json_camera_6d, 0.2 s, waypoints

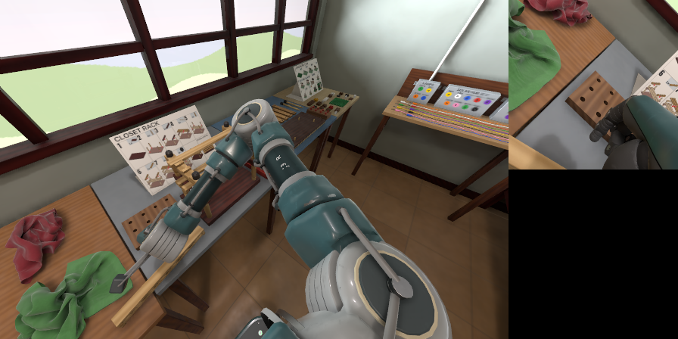R -293 251 534, -5 69 72, -84 -42 35, 26, tips 15 19 125, 15 75 125, 6 44 74, -10 40 66, -22 40 59. Base. Camera 669, 0 -71 -70
{"arm": {"position": [-0.293, 0.251, 0.534], "rotation": [-0.542, 0.587, -0.601, -0.839, -0.419, 0.347], "gripper": 0.026, "thumb": [0.015, 0.019, 0.125], "index": [0.015, 0.075, 0.125], "middle": [0.006, 0.044, 0.074], "ring": [-0.010, 0.040, 0.066], "little": [-0.022, 0.040, 0.059]}, "base": [0.000, 0.000, 0.000]}

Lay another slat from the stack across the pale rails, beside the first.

{"arm": {"position": [-0.297, 0.289, 0.541], "rotation": [-0.535, 0.587, -0.608, -0.843, -0.419, 0.337], "gripper": 0.026, "thumb": [0.015, 0.019, 0.125], "index": [0.015, 0.075, 0.125], "middle": [0.007, 0.044, 0.074], "ring": [-0.010, 0.040, 0.066], "little": [-0.022, 0.040, 0.059]}, "base": [0.000, 0.000, 0.000]}
